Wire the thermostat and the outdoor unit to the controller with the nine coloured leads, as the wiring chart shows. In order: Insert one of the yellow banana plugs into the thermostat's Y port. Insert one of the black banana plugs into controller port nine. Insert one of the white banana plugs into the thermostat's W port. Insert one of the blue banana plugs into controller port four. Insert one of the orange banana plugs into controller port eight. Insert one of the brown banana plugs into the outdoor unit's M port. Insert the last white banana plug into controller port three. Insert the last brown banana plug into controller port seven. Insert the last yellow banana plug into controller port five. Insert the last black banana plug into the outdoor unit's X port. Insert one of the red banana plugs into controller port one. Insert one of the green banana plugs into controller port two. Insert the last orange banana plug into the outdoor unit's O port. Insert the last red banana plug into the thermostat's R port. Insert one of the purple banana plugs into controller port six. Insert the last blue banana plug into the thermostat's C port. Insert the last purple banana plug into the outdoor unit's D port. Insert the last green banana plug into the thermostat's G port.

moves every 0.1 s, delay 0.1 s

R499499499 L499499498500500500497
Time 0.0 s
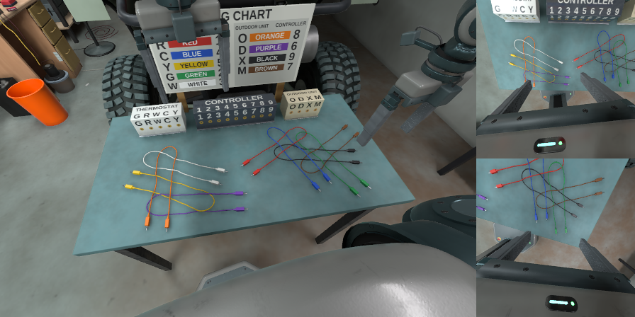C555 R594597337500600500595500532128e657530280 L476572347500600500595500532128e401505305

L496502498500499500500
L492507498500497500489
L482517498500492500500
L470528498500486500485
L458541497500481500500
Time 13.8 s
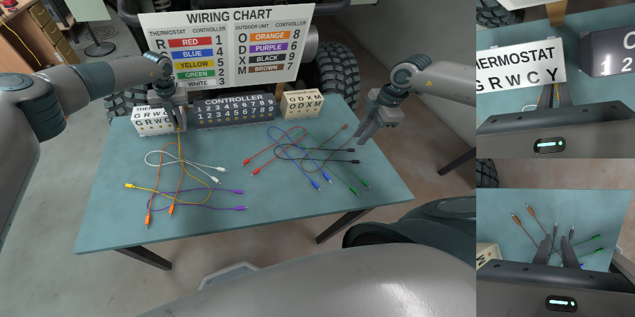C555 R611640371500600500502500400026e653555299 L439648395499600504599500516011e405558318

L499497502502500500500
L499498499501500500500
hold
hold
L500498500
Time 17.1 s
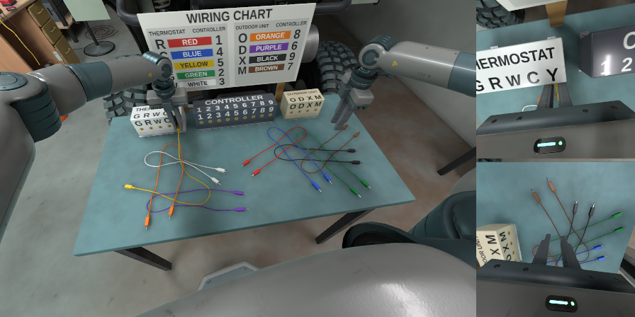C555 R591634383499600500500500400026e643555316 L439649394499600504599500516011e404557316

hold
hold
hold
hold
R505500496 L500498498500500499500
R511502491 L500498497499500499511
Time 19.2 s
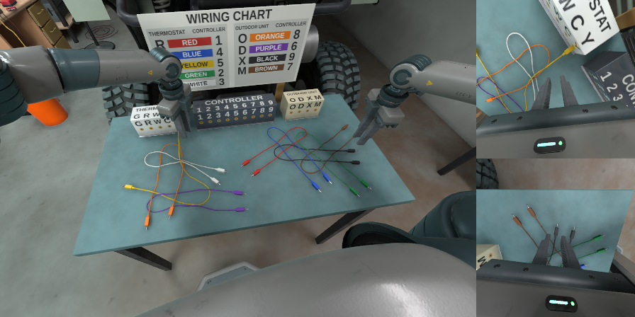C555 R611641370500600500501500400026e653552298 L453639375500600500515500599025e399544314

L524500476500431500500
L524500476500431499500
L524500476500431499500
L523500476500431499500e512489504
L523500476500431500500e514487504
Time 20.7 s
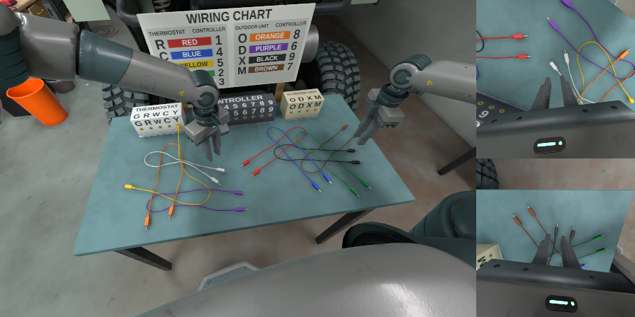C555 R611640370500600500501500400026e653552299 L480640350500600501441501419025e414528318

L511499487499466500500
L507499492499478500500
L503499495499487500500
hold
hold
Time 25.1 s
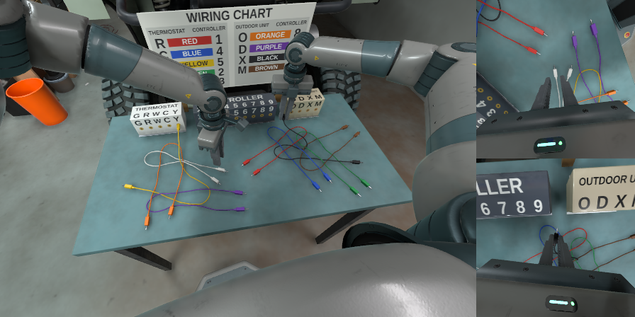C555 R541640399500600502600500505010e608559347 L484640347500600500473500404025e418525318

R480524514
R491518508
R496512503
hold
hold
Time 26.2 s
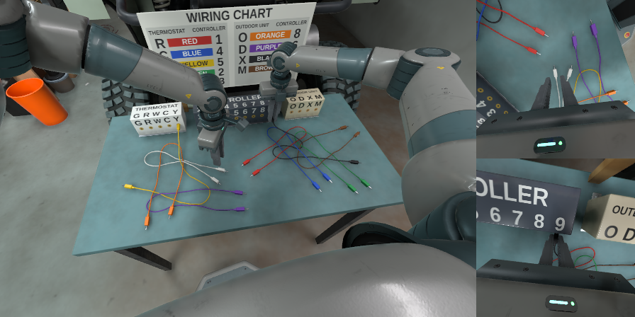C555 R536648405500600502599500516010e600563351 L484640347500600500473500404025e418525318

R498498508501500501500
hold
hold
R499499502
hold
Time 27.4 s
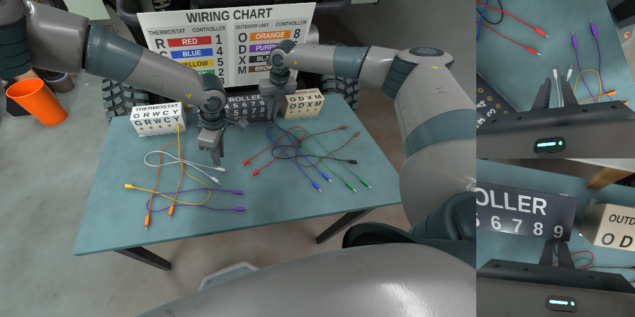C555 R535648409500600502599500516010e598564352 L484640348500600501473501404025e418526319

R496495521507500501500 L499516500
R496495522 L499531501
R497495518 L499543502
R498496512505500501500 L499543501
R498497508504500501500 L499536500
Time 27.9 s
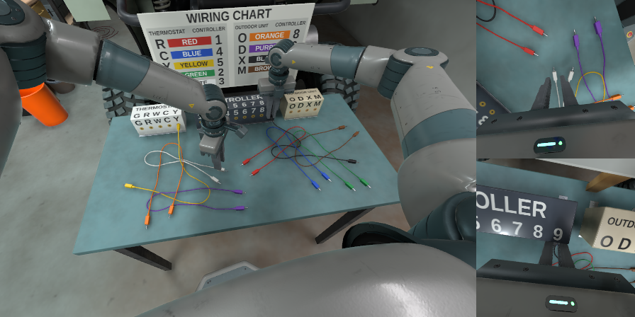C555 R535648411500600503599500516011e596564354 L483650348500600500473500404025e420534321

R499497504503500501500 L500522500500501500500
R499498501502500501500 L500512500
R499498501
L499501499500500500500
R498498501
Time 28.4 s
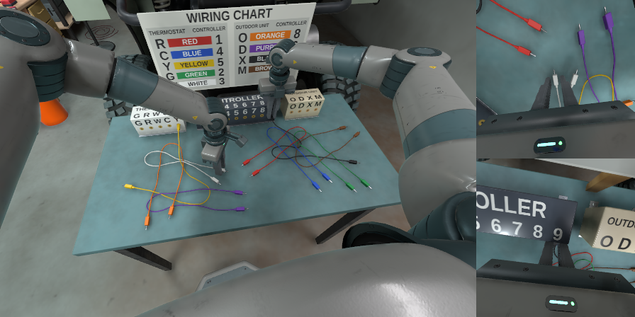C555 R535648409500600503599500516011e598564352 L484656348500600500472500404025e421538321

L499499498500500500475
hold
hold
hold
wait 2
R499498500501500500500 L500492499
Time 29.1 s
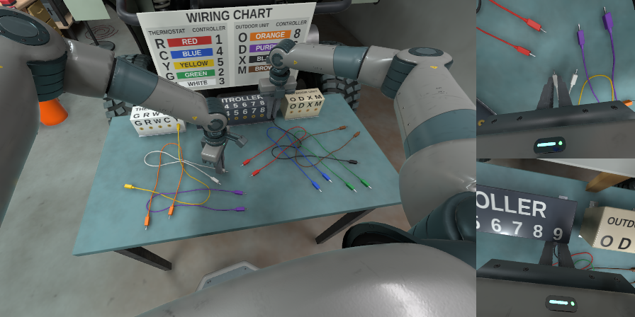C555 R535648409500600503599500516010e598564352 L484656347500600500472500404011e421537321

R499498499500500500511 L499483499
L498467500500502500500
R499497498 L495455501500507500500
R501493496500500500500 L489452505500522500500
R502487491499501500500 L482457509500537500500
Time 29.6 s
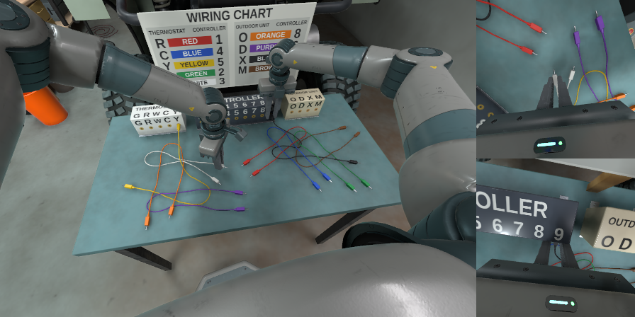C555 R535647409499600503599500516022e598564351 L483645348500600500466500406011e418530319

R504478481498504500500 L474471513500552499500e472494492
R508471471497510500500 L468484516500561499500
R515473462498524500500 L466493517500566499500
R523481456498538500500 L465498518500568500500
R528490452499549500500 L465499518500568500500
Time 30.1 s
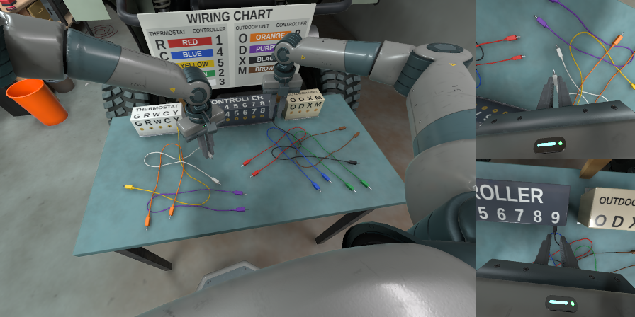C555 R539640399500600501600500497021e607560348 L472639354501600499411500455011e407531316

R531496451499556500500 L466499518500569500500
R533499450499559500500 L465499518500569500500
R534500449499562500503e541498470 L464500518500570500500
R534500448499563500500e539497469 L464499519500571500500
R534500448499564500500e540497466 L463500518500571501500
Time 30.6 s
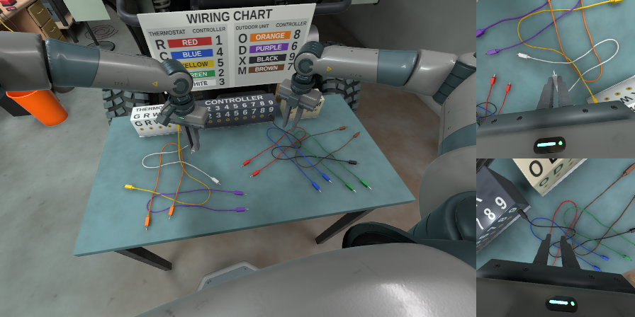C555 R551639381500600501570501429025e623559337 L459639361500600499409500542011e398537313

R534501448499564500500e538497465 L464499518500571501500
R534501448499564500500 L463499519500571501500
R534501448499564500500 L464499519500572501500e488511495
R534500448499563500500 L463499519500572501500e488511495
R534500449500563500500 L464499519501571501500e489509495
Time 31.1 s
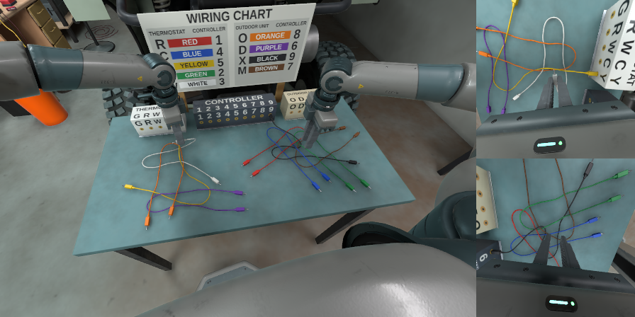C555 R564640362500600500495500400025e638558322 L445639369498600499480500598011e392541311

R533500449500562500500 L465499519501570501500e489511495
R531500453500557500500 L465500518500569501500e490511495
R527499458499551500500 L466499518500568501500e491513496
R522500466499541500500 L466499518500568501500e492511496
R516500475499531500500 L466499518501568500500e491513496
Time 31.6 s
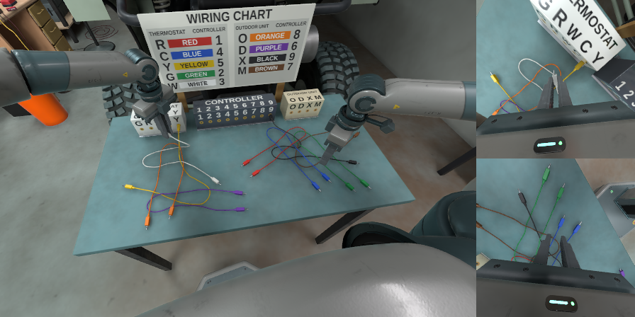C555 R576640345500600500430500429025e649555306 L432639376498600502564500577011e387545309

R510499483500521500500 L468505519501563500500e495515498
R506499489500513500500 L472515519501554500500e501519502
R503499493 L479523517501540501500e507524505
L486526514501525501500e510522506
L493522509
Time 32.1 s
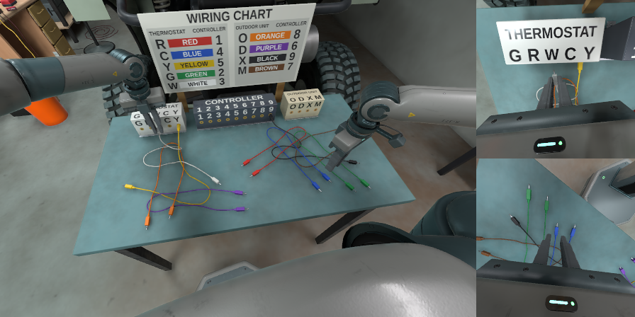C555 R579640341500600500417500444025e652554301 L423644384500600503598500521011e387551308

R500499498500501500500 L496515505
L498509502
L499504500500501500500
hold
hold
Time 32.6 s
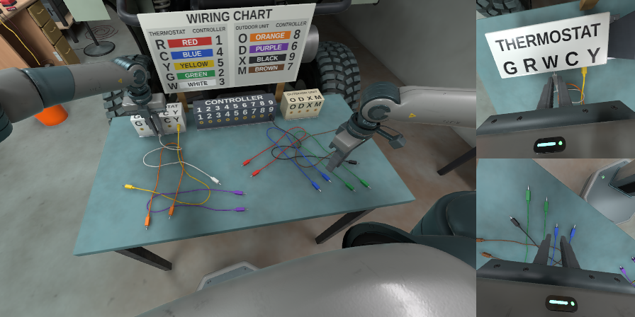C555 R579640341500600500417500444025e652554301 L422649385499600503599500516011e388554309

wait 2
L499499501
L498499504
L498499507
L498499510
L497498514502500500500
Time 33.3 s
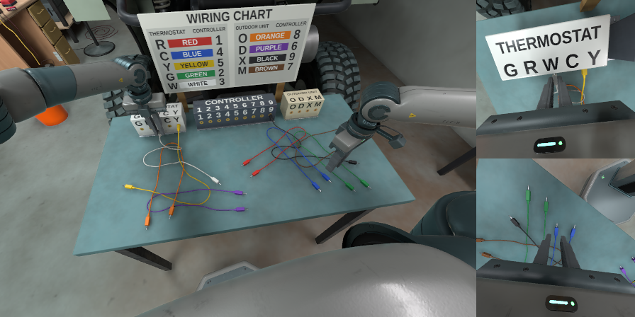C555 R579640341500600500417500444025e652554301 L422649387499600503599500516011e390555310

R499500499 L497497519503500500500
R499506499500499500500 L496495521505500501500
R499515498500497500500 L495495524507500501500
R499530499500496500500 L496495520507500501500
R498541499500496500500
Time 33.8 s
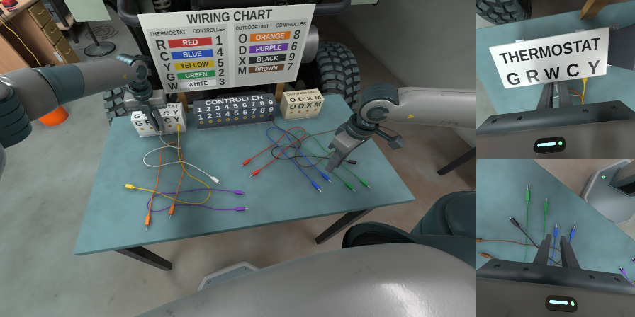C555 R579643341500600500418500443025e651555303 L421649391499600503599500516011e394557313

R498542500 L497497512506500501500
R499535500500498500500 L498498507504500500500
R499522500 L498498503503500500500
R499512499 L499499500502500500500
hold
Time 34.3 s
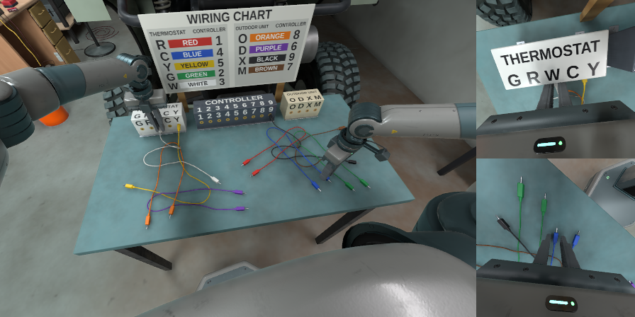C555 R578656341500600500420500441025e649558306 L421648392499600504599500516011e393556313

hold
hold
R500498499500500499475
hold
hold
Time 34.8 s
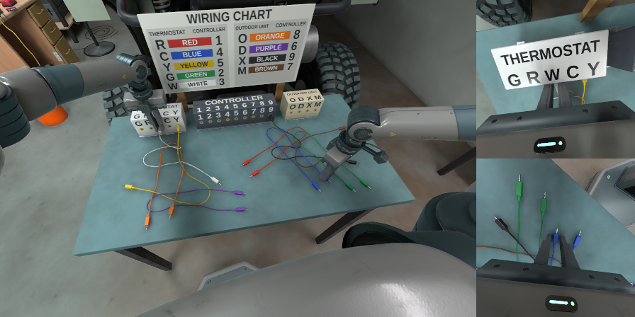C555 R579657340500600500420500440010e649558306 L421648391499600504599500516011e393556312

R499499499500500500500
hold
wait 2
R500492499 L500499499500500500500
R499484499 L500499498499500499511
R497467501500497500500
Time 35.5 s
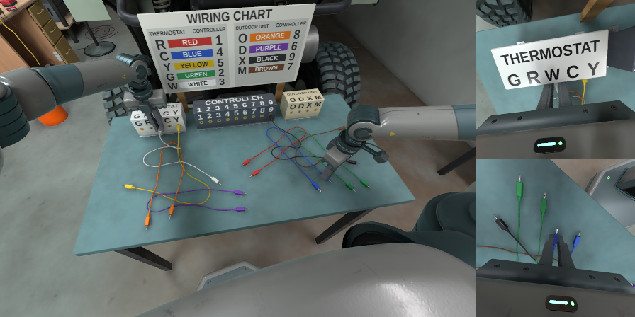C555 R579655340500600500420500440010e650558305 L421648391499600504599500516018e393556312

R491455504500493500500 L500498497
R477452512500481500500 L501493494
R462458521500468500500 L501486488499499500500
R448472529500455499500e464508556 L502476477498493500500
R440484535500448499500e454509565 L503471465497485499500
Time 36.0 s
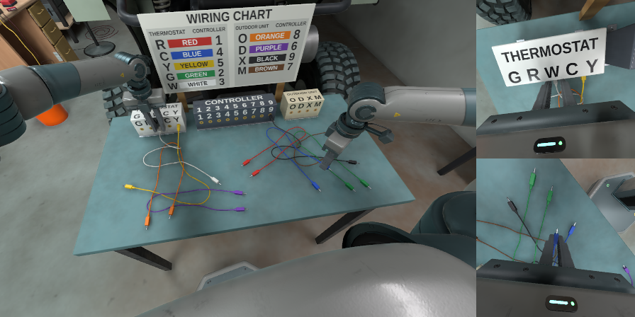C555 R570641346500600500438500421010e646557312 L421645389500600503598500517022e390554311

R437493536500446499500 L504475453497471499500
R438496536500446499500 L504483446498458499500
R439498535500447499500 L505492441499447499500
R439498535501447500500 L505497439499441499500e469483477
R438499535501447500500 L505499438499438499503
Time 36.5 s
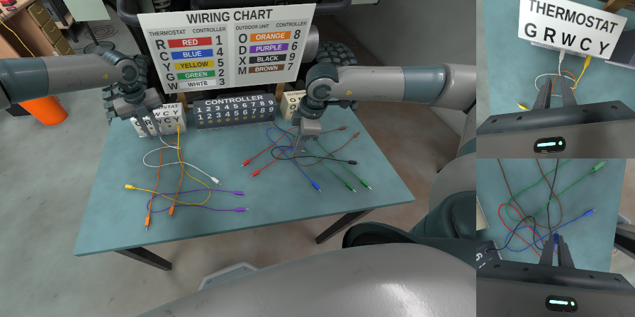C555 R547639359502600499504499400010e626561334 L423639370500600501577500564022e378545302

R438498536501446500500e440503544 L505500438499437499500
R438499536501446500500e438500541 L505500438499436499500
R438498536501446500500 L504501438499436500500
R437498536501446500500 L504500438499436500500
R438498536501446500500 L505501438499437500500
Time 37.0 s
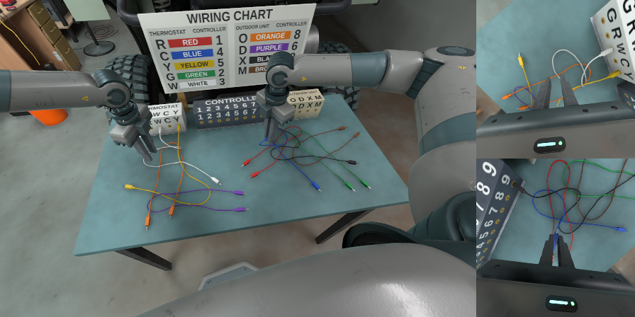C555 R524639374502600501568499426010e604561349 L425640347500600501505499600025e368539293

R438499536501446500500 L505500438500437499500e481494479
R438499536502446500500 L505500439500436499500
R438499536502446500500 L505500439500436499500
R443505535502451500500 L506501438499436499500e474528473
R450514533502457500500 L506501438499435499500
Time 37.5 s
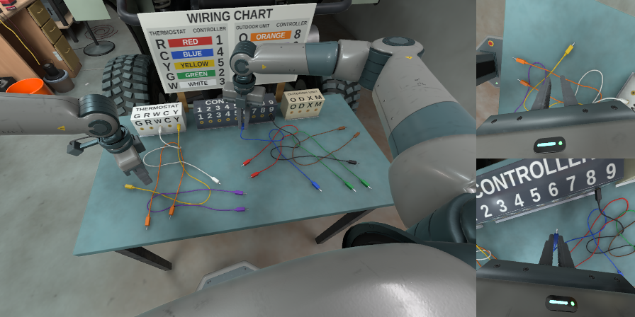C555 R501639388501600502599499487010e580561358 L427640325500600501430499572025e360539284

R463522528501469501500e462507505 L505501439499436500500e472562466
R477525520501480501500e469515503 L504500443500439500500
R489522513e481513501 L503500451500448500500
R496515507 L503499462500459500500
L503500474499472500500
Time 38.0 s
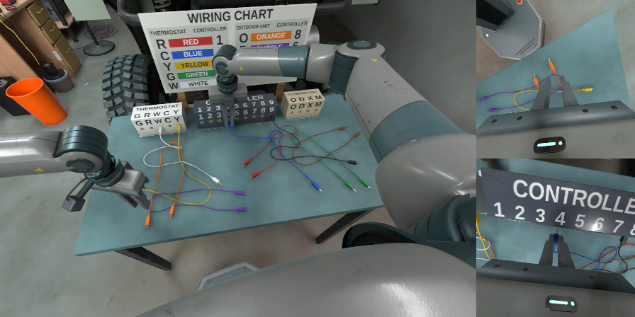C555 R491647396500600503599500516010e568565360 L429640304500600501400500505025e352555274

R501504501 L502500484499483500500
L501500491499491500500
hold
hold
hold
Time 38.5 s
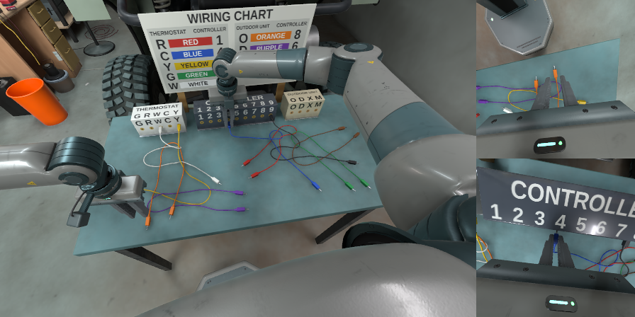C555 R491648396499600503599500516010e568565360 L429641300500600500401500490025e351557272

hold
hold
hold
R501500499 L502499500
hold
hold
R501499500
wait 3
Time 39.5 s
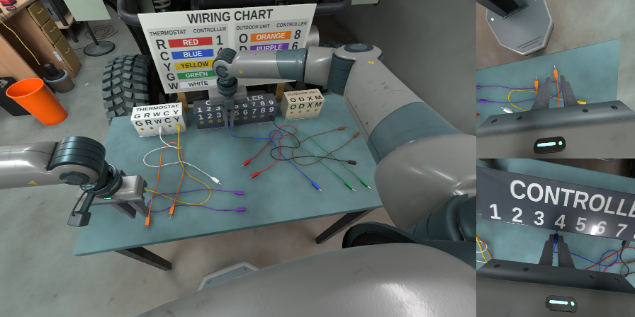C555 R491649396499600503599500516010e568565360 L430641300500600500401500490025e351557273

R500499501
R500498503
R499498507
R499498510
R498498514502500500500
R497498518503500501500 L501501499
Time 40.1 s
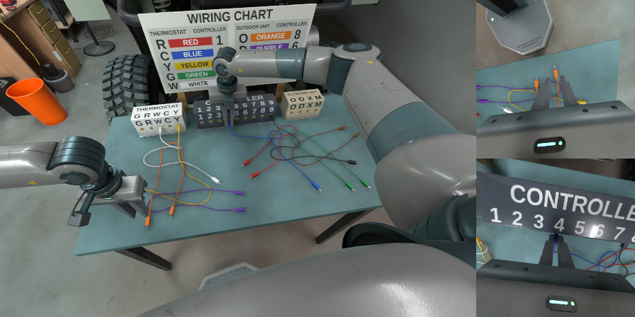C555 R491649398500600503599500516010e566565360 L430641300500600500401500490025e351557273

R497496521505500501500 L500507500
R497495522506500501500 L500515500
R497495520507500501500 L500530500
R498495518 L500541501500501500500
R499495514505500501500 L500543502
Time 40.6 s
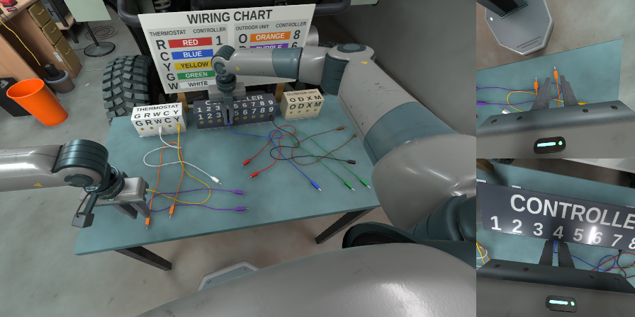C555 R490649403500600504599499516011e564566362 L429646301500600500401500490025e351562274

R499496508503500501500 L500535502
R500497503502500501500 L500522501
R500497501501500501500 L501511500
R500497501
hold
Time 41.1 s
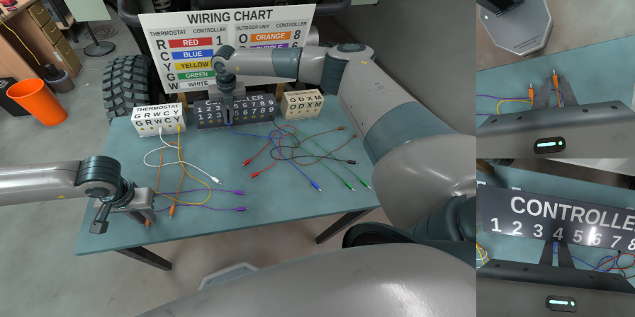C555 R490649402500600504599499516010e564566361 L430657301500600500400500491025e353568273

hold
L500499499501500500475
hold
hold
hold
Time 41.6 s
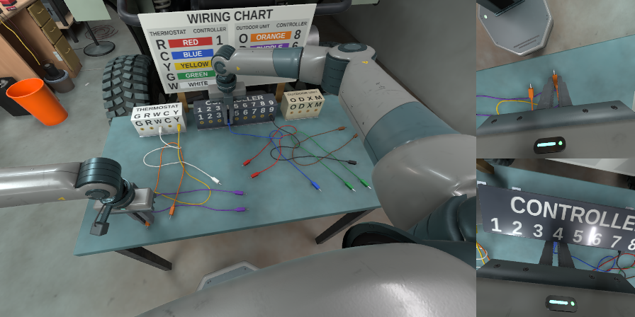C555 R490649402500600504599500516010e565566360 L430657301500600500400500491011e352568272

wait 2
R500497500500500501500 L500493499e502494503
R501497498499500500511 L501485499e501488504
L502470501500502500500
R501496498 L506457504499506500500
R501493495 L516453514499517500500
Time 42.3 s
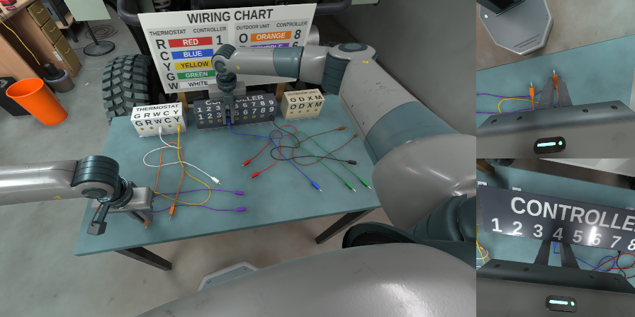C555 R490648402500600503599500516021e565565360 L430652301500600501400500492011e352563273

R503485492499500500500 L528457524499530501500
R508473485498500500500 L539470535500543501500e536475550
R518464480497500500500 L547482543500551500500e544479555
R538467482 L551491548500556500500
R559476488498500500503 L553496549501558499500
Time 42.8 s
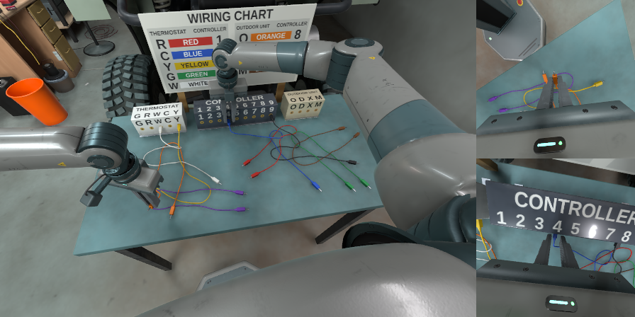C555 R493641398500600501599500516021e571560360 L441639312500600499407500536011e365554290

R578487494 L554498549501559499500
R588494498 L554499550501559499500
R592497500 L554499550501560500500
R594499501 L553499550501560500500
R594499501 L553499550501560500500e559496535
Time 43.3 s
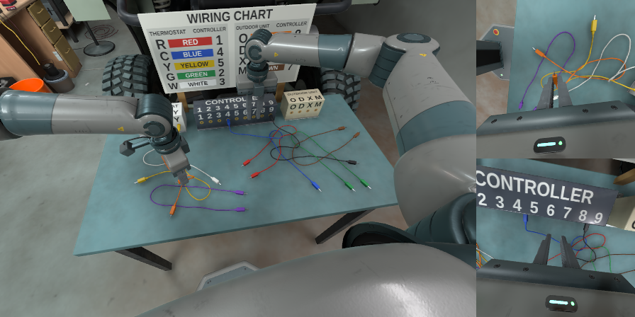C555 R522637396500600500599500516024e598558352 L461639331500600499458500591011e385552307

R593499501e562495467 L552499550501559499500
R588498500e554494468 L552499550501559499500
R580498500 L552498549501560499500
R563498499 L552499549501560499500
R547499499 L552499549501560500500
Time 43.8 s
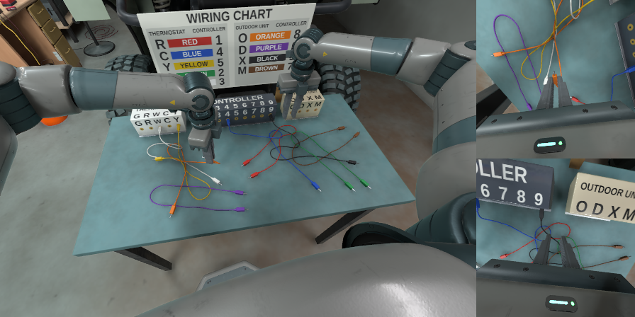C555 R555637397499600500599501516024e620557339 L481639351500600499534501594011e407552318

R529499500 L552499550501560500500
R517499500 L551499549501559500500
R508499499 L548499545501555499500
L543499539501549499500
L532499530501538499500
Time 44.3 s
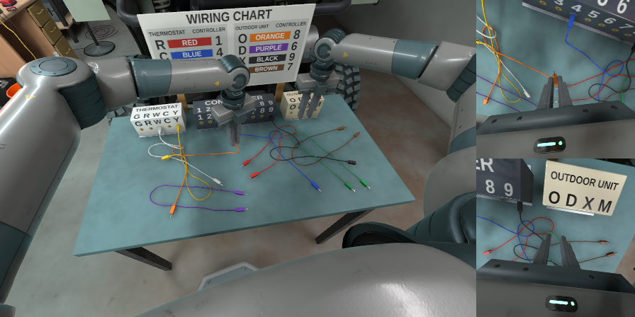C555 R565637397500600500599500516024e624556336 L500639369500600499589501545011e433555323

L522499521501527500500
L512499512501516500500
hold
hold
hold
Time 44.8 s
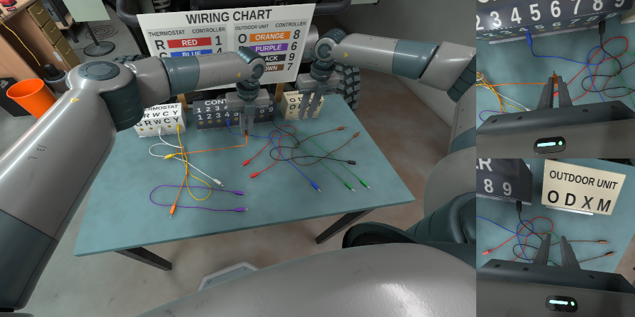C555 R565637397500600500599500516024e624556336 L507639376500600500599500516011e442557323

hold
hold
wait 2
R499498498 L498498498
hold
hold
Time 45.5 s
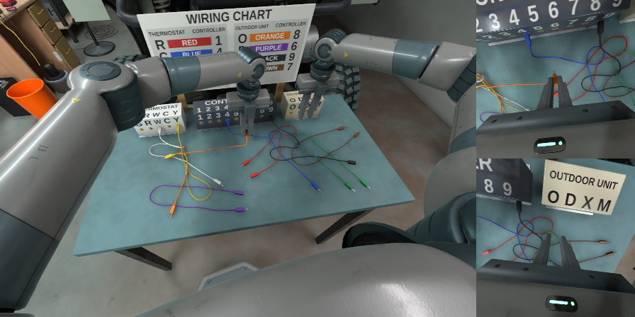C555 R565637397500600500599500516024e624556336 L507639376500600500599500516011e442557323

L499499498
hold
hold
B502496496
B506485486
B511471472
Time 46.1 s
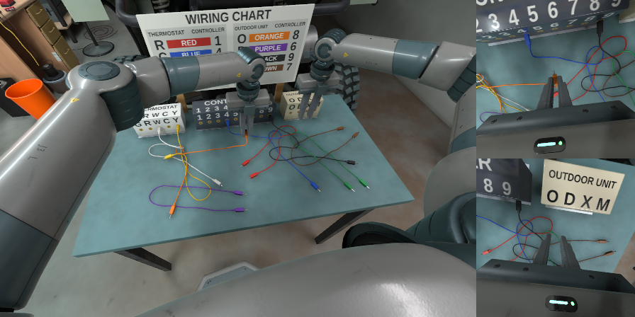C555 R566636397500600500599500516024e626556337 L508639377501600500599499516011e444557324

B515458461
B517453456
B517455459
B513465467
B507481481
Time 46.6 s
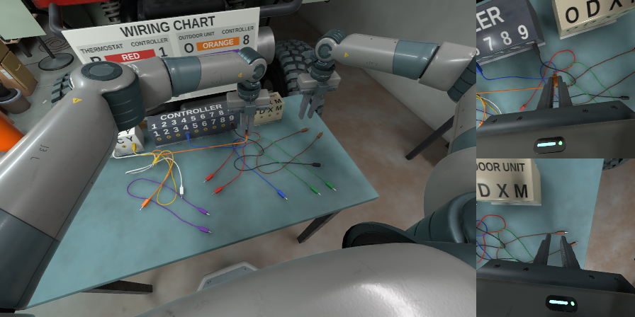C555 R565638396499600499599501516024e622556334 L506640376498600499599502516011e441556321

hold
hold
hold
R502501501
hold
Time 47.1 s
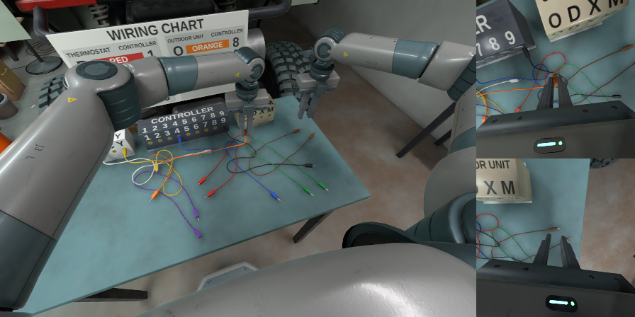C555 R566636397500600500599500516024e625556337 L508639377500600500599500516011e443557324

hold
hold
hold
hold
hold
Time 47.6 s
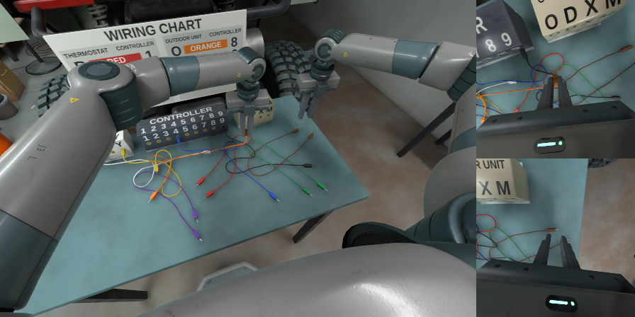C555 R565637397500600500599500516024e624556336 L507639376500600500599500516011e442556323

hold
hold
hold
hold
R499498499500501500500 L498499499
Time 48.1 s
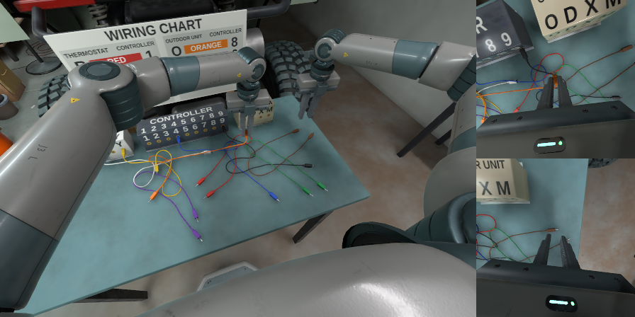C555 R565637397500600500599500516024e624556336 L507639376500600500599500516011e442557323

R499499499500504500500 L494499500500499500500
R498500499500510500500 L487499501501498500500
R497501498500521500500 L473499503501495500500
R496502498500532500500 L458498506502493500500
R494503498500545500500 L442499509502490500500
